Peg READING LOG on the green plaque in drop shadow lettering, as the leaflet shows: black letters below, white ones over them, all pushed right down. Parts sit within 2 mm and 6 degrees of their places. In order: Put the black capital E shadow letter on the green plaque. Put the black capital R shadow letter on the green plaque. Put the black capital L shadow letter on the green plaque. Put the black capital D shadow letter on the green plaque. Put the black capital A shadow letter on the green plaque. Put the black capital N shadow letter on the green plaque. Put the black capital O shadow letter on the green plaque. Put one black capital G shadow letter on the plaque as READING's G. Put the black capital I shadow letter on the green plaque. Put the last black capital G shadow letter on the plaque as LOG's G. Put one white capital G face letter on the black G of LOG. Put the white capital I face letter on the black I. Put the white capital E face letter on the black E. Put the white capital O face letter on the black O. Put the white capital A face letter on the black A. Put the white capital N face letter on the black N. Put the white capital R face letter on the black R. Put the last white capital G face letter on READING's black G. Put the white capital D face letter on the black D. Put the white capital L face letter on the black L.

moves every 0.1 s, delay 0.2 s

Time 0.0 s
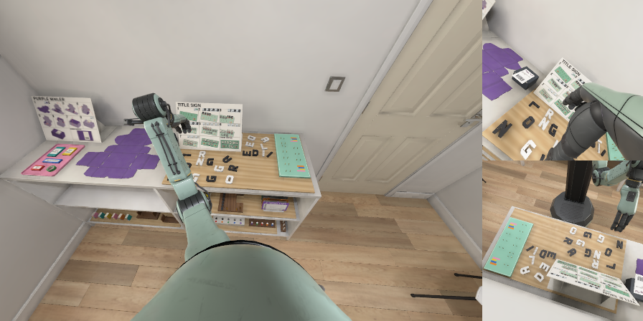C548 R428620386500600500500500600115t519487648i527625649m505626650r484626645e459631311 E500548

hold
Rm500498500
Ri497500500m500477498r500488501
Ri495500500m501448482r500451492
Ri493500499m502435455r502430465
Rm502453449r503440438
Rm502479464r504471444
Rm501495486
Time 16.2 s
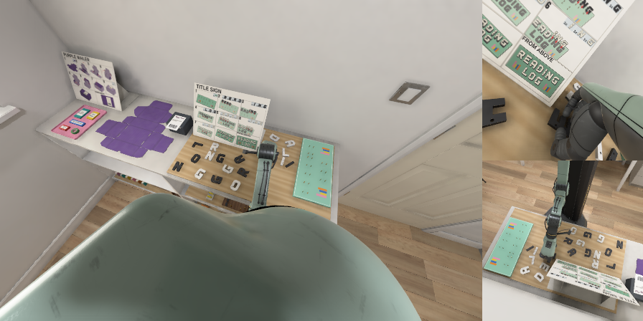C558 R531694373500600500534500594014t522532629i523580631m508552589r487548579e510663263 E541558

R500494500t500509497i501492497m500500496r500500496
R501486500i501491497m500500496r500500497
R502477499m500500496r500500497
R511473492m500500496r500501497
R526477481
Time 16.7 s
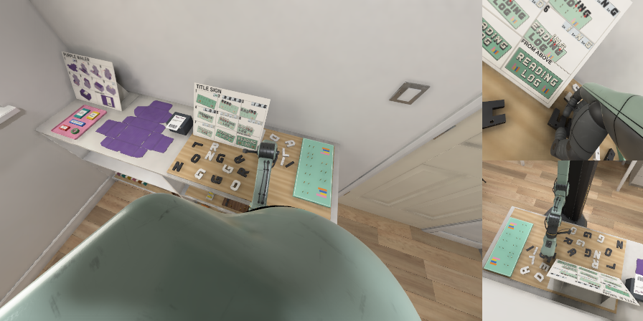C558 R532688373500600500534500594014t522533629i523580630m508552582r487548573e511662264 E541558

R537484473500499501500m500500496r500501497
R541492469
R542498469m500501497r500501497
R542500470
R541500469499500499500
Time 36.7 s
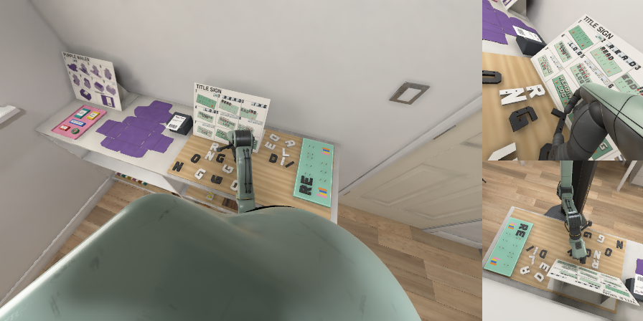C558 R492681377499600500485500599030t522522631i522590632m508554576r486551567e505661270 E541558

R535501487499519499500
R536501487499518499500
R536501488499518499500
R536500488500519499500
R535501487500519499500
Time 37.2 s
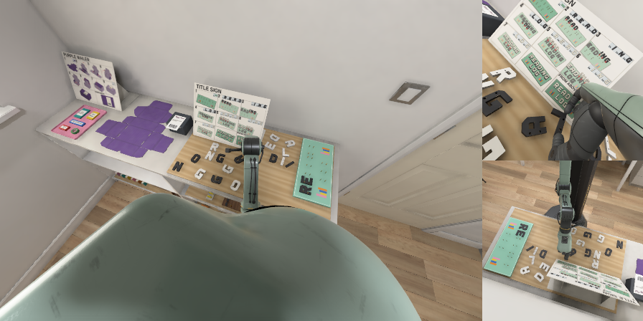C558 R511681370499600500520500598030t522522631i522590632m508554576r486551567e507663263 E541558

R535501487499519499500
R535501487499519499500
R535500488500518499500
R536500487500518499500
R536501487499519500500
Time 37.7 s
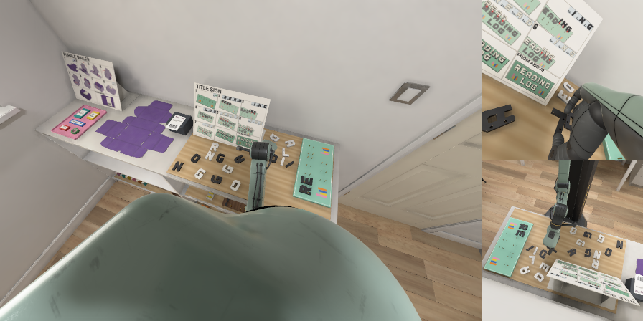C558 R531681363500600501553500585030t522522631i522590632m508554576r486551567e509664259 E541558

R535501488499519500500
R535500488499519499500
R535500488499518499500
R535501487499518499500
R535501487500519499500
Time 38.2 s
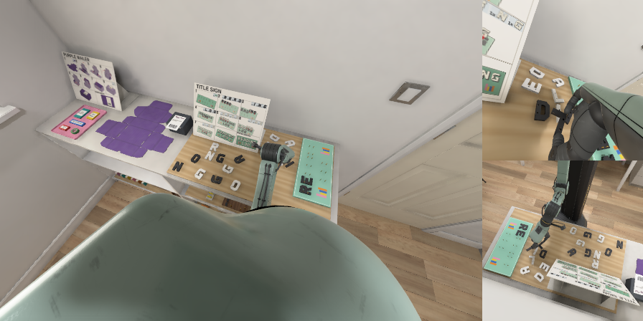C558 R550681356499600500580501560030t522522631i522590632m508554576r486551567e511663260 E541558

R535500487500519499500
R536500488499518499500
R535500488499518499500
R535500488499519499500
R535500488500519499500
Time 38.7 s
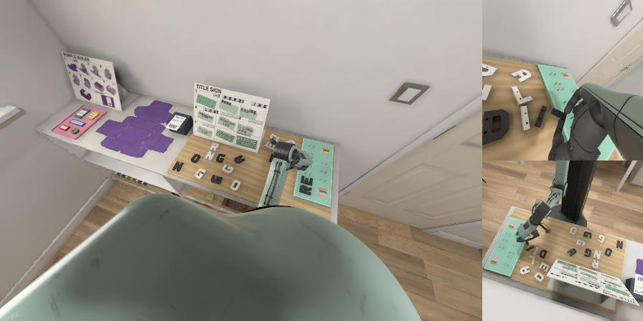C558 R570681348499600500596501529030t522522631i522590632m508554576r486551567e515662263 E541558

R535500487500518500500
R535500487500518500500
R535500487499519499500
R534500488499518499500
R534501488500518499500
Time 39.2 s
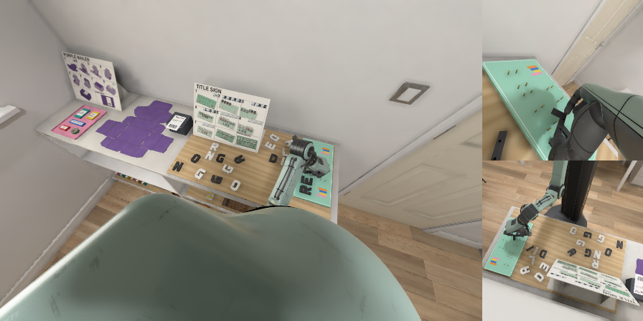C558 R589681341499600501600501493030t522522631i522590632m508554576r486551567e522660270 E541558

R530504489501516499500
R524506491502513499500
R513508494503507498500
R504509498503502498500
R500506500
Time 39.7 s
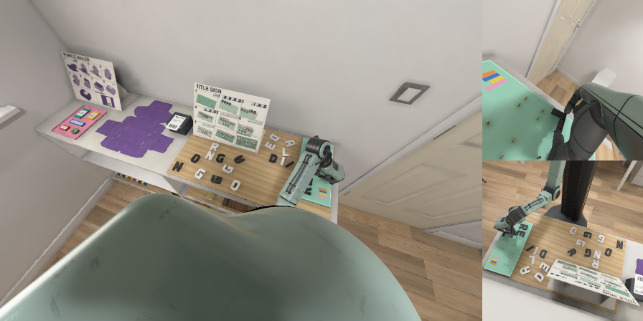C558 R604684336501600504595501467030t522522631i522590632m508554576r486551567e528658273 E541558

R499502500501500499500
R500501500
hold
Rt499509497i501492498
hold
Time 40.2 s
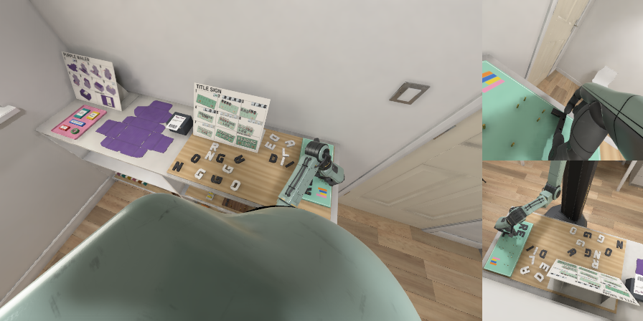C558 R604686336502600506594500467030t522522631i522590632m508554576r486551567e527658272 E541558

hold
R499500499503500499500
R499500498505500498500
R500501498506500498500
R500501498507500498500
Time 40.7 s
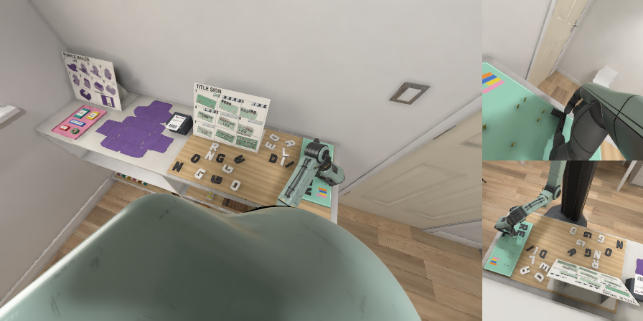C558 R604686336504600509594500467030t521523631i522590632m508554576r486551567e526659270 E541558

R499501499507501497500
R499501498507501497500
R499500498507500498500
R500500498506500498500
R500502499504500498500
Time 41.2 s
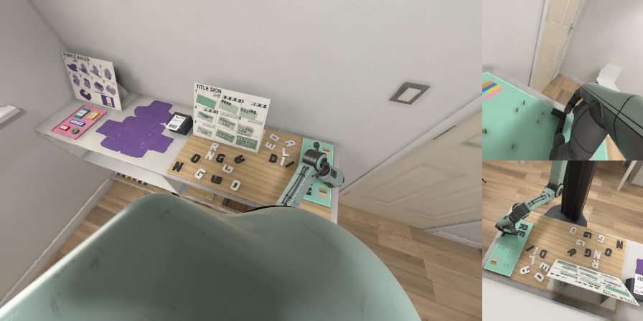C558 R604686335508597522594500466030t521523631i522590632m508554576r486551567e522662263 E541558

R500503499
R500503499
R500503500
hold
R500501500
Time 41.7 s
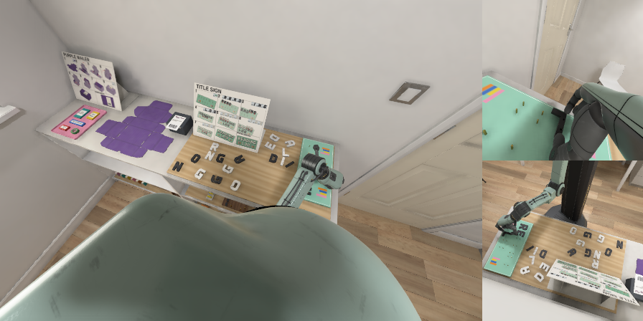C558 R604687335510596526594499466030t521523631i522590632m508554576r486551567e521662261 E541558

hold
hold
R500504500
R500508500501500499500
R500507499
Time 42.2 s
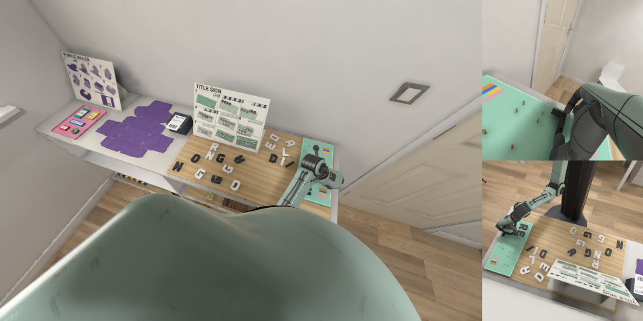C558 R604689335510596526594499466030t521523631i522590632m508554576r486551567e520662261 E541558

R500504499501500499500
hold
R499501500
hold
R500501500
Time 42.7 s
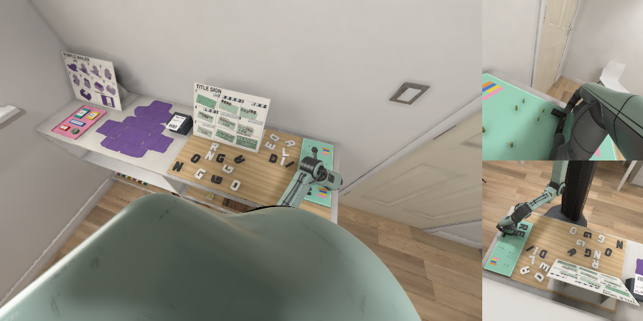C558 R604690335511596527594499466030t521523631i522590632m508554576r486551567e519663259 E541558

Rt501507499i501493498
R500500500t500502500i500498500
Rt500500501i500500501
R500499500t499499502i500501502
R500497500i500502503
R500495500t499498503i499502503m500499503r500499503
R500492500t499498502i499502502m500498508r500497507
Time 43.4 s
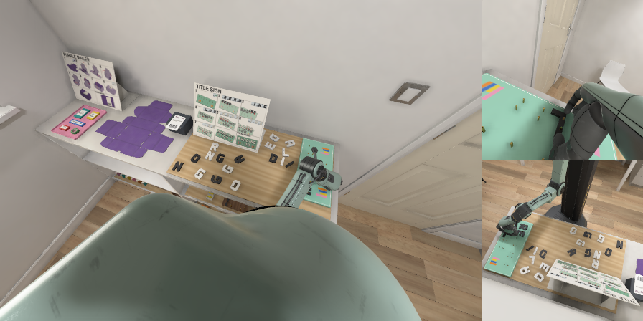C558 R604690335511596527594499466031t521522632i521591633m508554576r486551567e519663259 E541558

R500486500m500498509r500498509
R499481501m500499508r500498508
R497484502t501499500m500501506r500500506
R496490503m500501504
Rr500500502
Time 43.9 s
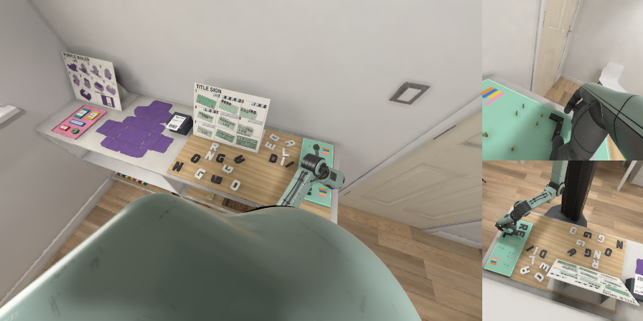C558 R603683335511596527594499466033t520520634i521593636m508552586r487548577e521662261 E541558

Rm500500501
hold
R500500500
R500499500
R500496500e500496500
R500491500e500490500
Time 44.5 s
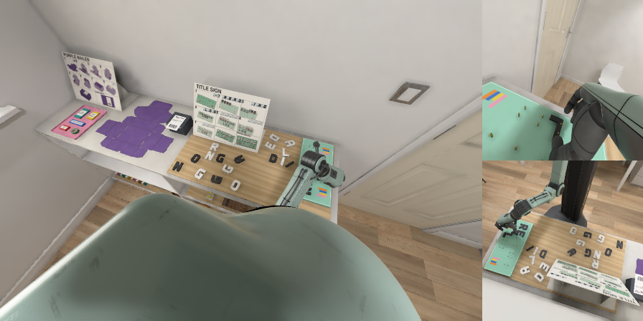C558 R602681336511596527594499466034t521519634i521593636m508552589r487548580e521662262 E541558

R500485500e500484500
R500479500e501480501
R500474500e501479502
R500475500e501479502
R500479499e500480501
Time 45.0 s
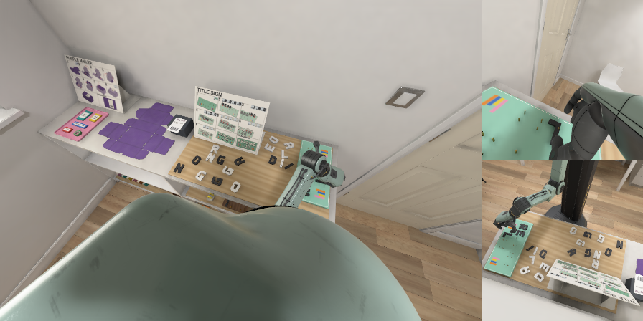C558 R603681336511596527594499466034t521519634i521593636m508552589r487548580e521661262 E541558

R500480500e500480500
R500480500e500480500
R500480500e500480500
R500481500e500480500
R500481500e500480500
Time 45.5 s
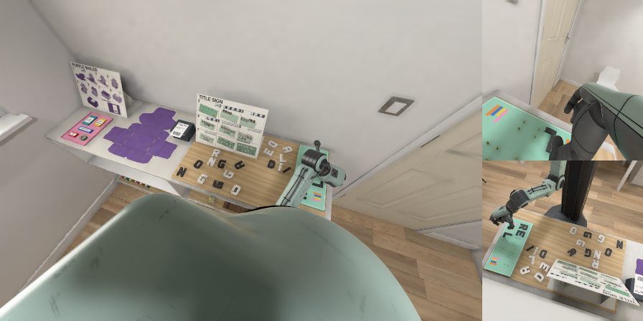C558 R603680336511596527594499466034t521519634i521593636m508552589r487548580e521662263 E541558

R500481500e500480500
R499480500e500480500
R499480500e500480500
R500482500e500480500
R500486500e499480498
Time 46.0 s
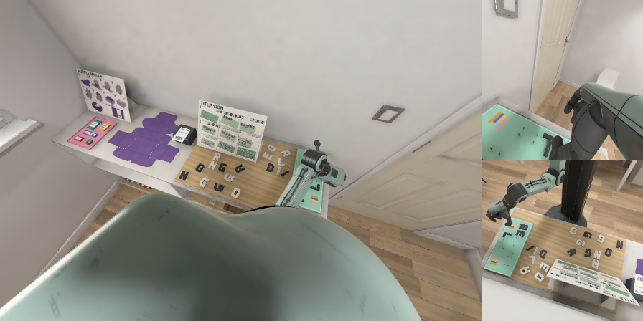C558 R602680336511596527594499466034t521519634i521593636m508552589r487548580e521661262 E541558

R500492500e499487498
hold
hold
hold
hold
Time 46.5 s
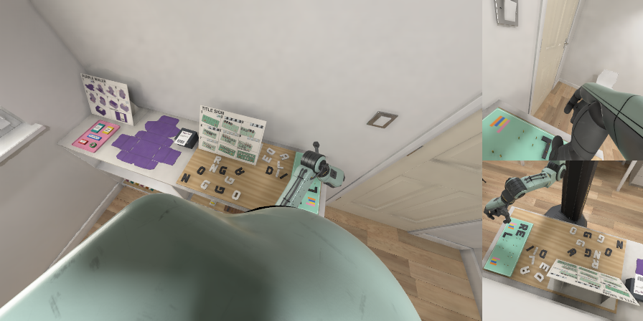C558 R602682336511596527594499466034t521519634i521593636m508552589r487548580e521662262 E541558

hold
R494504503t501504494i501497494
R486509508t501505494i501495494
R476514514499501501500t501504497i501497498
R469518519t500504500i500496500m500500499r500500499
R465522522t500498500i500499499m500500501r500500501
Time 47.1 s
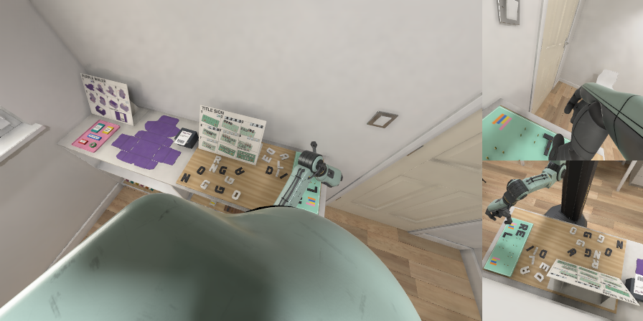C558 R598684339511596527594499466028t522523629i522589631m508552589r487548580e519662262 E541558

R462523523t500499501i500501500r500500501
R461523524500501501500t500500499i500501499m500500501
R462524523t500501499
R462524524500501501500r500500499
R462524524
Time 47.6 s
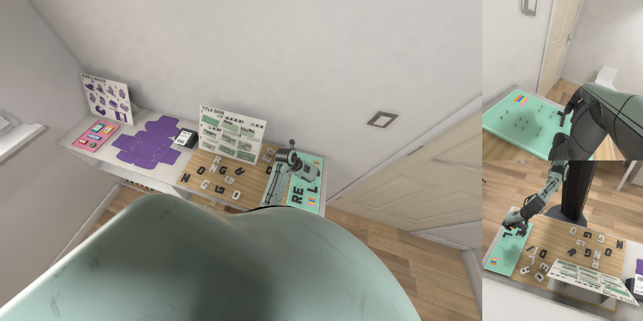C558 R576698352511596525593499464026t522525629i522588630m508552590r487548580e514662265 E541558

R461524523499500501500
R461524523
R462525523500500502500
R465526522500501502500
R472528517
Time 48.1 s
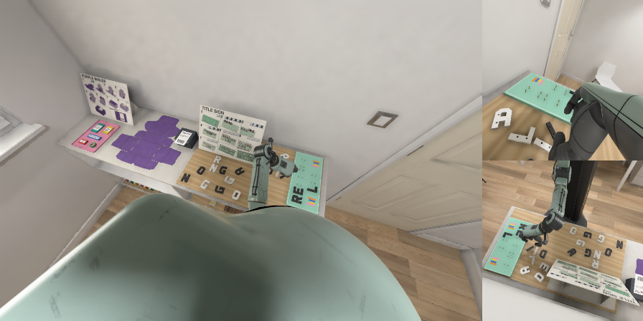C558 R556711364511596524593499463026t522525629i522588630m508552590r487548579e510660273 E541558

R480528512
R489523506
R497516502
R500508500
hold
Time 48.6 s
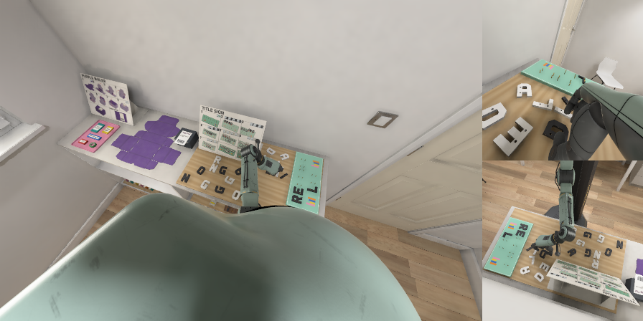C558 R545725371510597524593499462026t522525629i522588630m508552590r487548579e507657280 E541558

hold
hold
hold
R500507500
R500513500
R500512500
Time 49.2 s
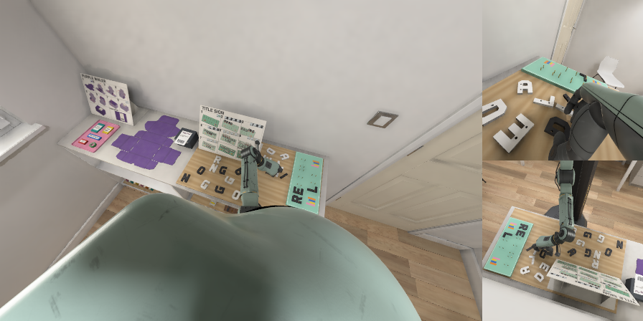C558 R545726371510597524593500462026t522525629i522588630m508552590r487548579e507657281 E541558

R500507500
R500503500
R500501499
hold
hold
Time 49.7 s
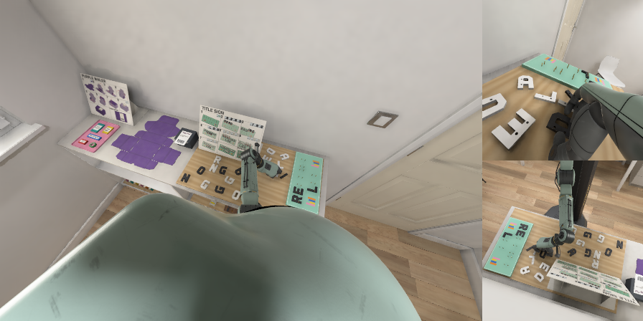C558 R545731371510597524593500462026t522525629i522588630m508552590r487548579e507657281 E541558

hold
Rt500504500i500497500
Rt500507500i501493500
Rt500510500i501490500
Rt500500499i500499500
Rt501502499i501497499m500500497r500500498
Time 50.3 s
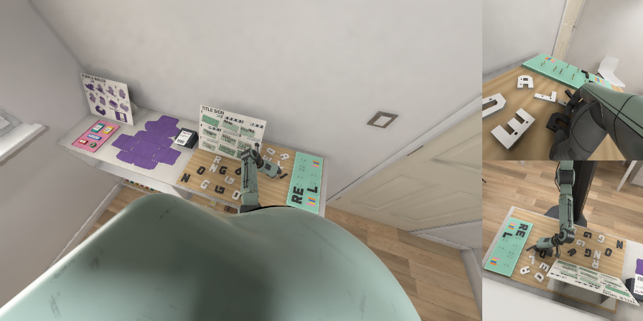C558 R545731371510597524593500462019t522529629i523583631m508552590r487548579e507657281 E541558

Rt501506497i501494497m500499496r500500496
Rt501508498i501493497
Rt500509497i501491497m500500496r500500496
R500498500m500500496r500500497
R500494500m500500496r500500497
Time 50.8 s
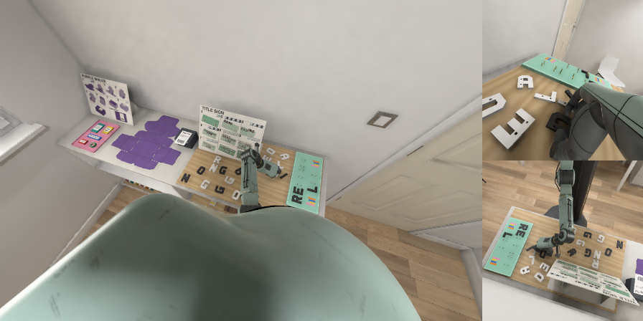C558 R545731371510597524593500462019t522529629i523583630m508552585r487548575e507657281 E541558

R500486500t501509497m500500496r500501497
R501476500
R506473499500495500500m500500496r500501497
R513477497500488500500
R518485495500483500500m500501497r500501497
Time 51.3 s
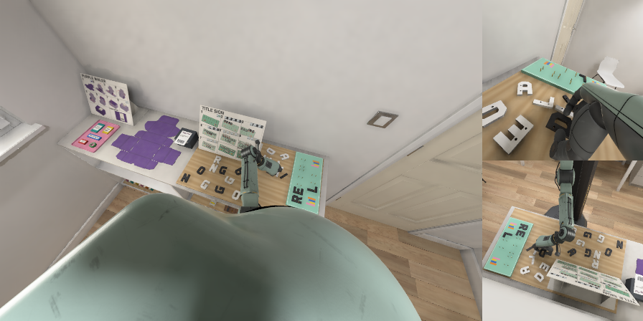C558 R546722371509597524594500465019t523529629i523583630m508552579r487549571e508658278 E541558

R520493495500482500500
R520498496500482500500
R519499497500482499500m500501499r500502499
R519500496501482499500
R519500495501482500500
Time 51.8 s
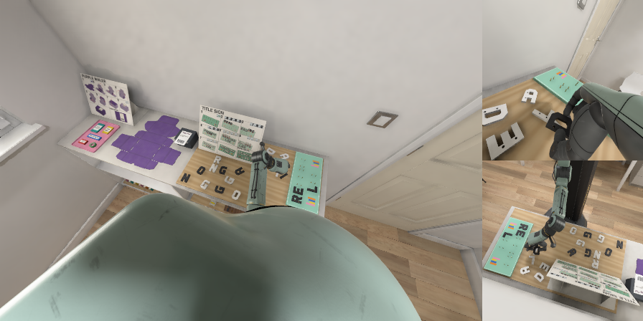C558 R557717369499597525600500502019t523529629i523583630m508553576r487551567e511662266 E541558

R519500495501482500500
R519500496501483500500
R519500496501483500500
R519501496500482500500
R519500496500482500500
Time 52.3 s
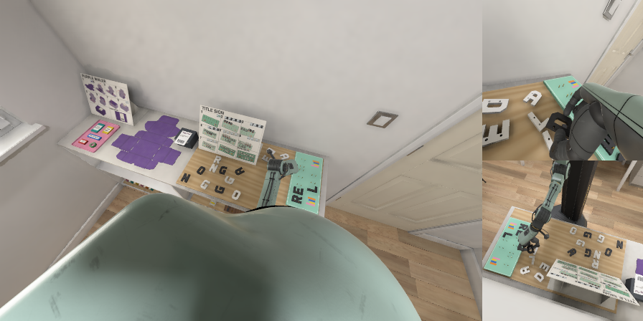C558 R566718367491597524595501532019t523529629i523583630m508554576r487552567e513663258 E541558

R519499496501483500500
R519500496501483500500
R519500496500482500500
R519500496500482499500
R519500497500482499500
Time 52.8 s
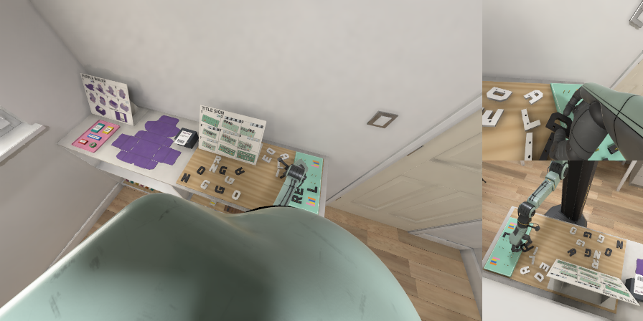C558 R576718364483597520578501563019t523529629i523583630m508554576r487552567e518663259 E541558

R518500497500482500500
R518500497500483500500
R519500496500483500500
R519500496500482500500
R517503497500483500500
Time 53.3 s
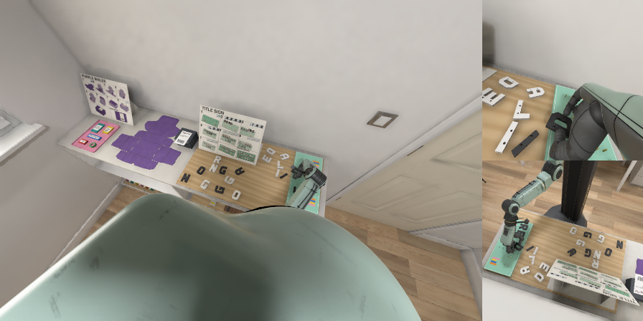C558 R586718362478597513552501585019t523529629i523583630m508554576r487552567e528660264 E541558

R514507498500486500500
R510509498500491500500t499509497
R505510499500496500500
R500509499
hold
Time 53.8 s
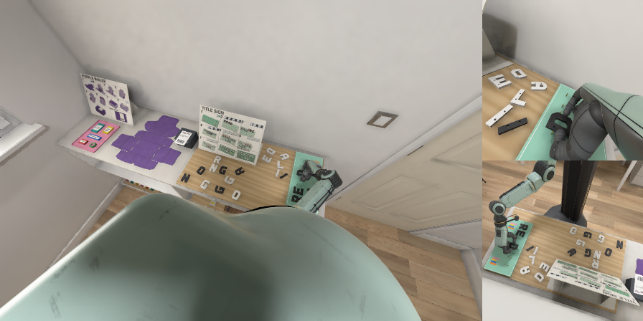C558 R592722361475597508532500595019t522530629i523583631m508554576r487552567e538656269 E541558

hold
hold
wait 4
R501501500500501501500
R502501501500502502500
R503502501500502501500
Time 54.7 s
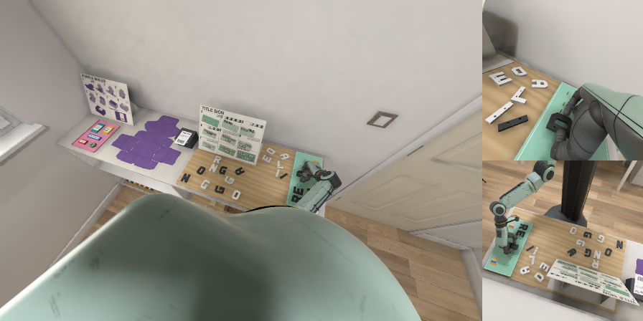C558 R592723360475597508532500595019t521530629i523583631m508554576r487552567e538656269 E541558

R502503501
R500503500
R499502500
hold
R500501500
